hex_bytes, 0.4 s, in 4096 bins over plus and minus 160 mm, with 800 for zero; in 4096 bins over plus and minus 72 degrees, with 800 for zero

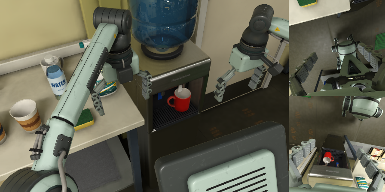R 261 529 533, -2 100 0, -91 -2 -41, 116. L -71 476 447, 0 100 0, 90 0 43, 116. Camera 1587, -2 71 71, 100 3 0

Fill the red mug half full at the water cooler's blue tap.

7558228867067A0891001800800800800800800000
